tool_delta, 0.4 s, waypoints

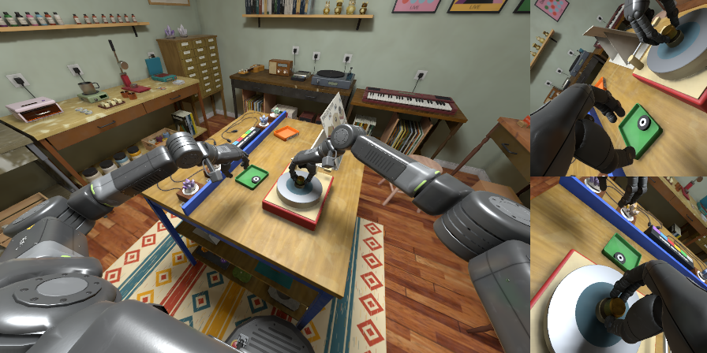R 131 444 469, 1 100 0, -85 0 52, 25, tips 15 27 125, 24 67 125, 6 67 126, -10 43 56, -22 42 51. L -101 415 483, 6 95 31, -75 25 -61, 44, tips 15 -17 124, 23 -77 125, 6 -76 125, -10 -40 66, -21 -39 60. Base. Camera 578, 0 68 73, 100 0 0

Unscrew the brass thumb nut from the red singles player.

R501501501499501576507t500498500i500504500m500504500r500500501l500500500 L500500500500500500501t500501500i500500500m500500500r500500500l500500500 B500500500
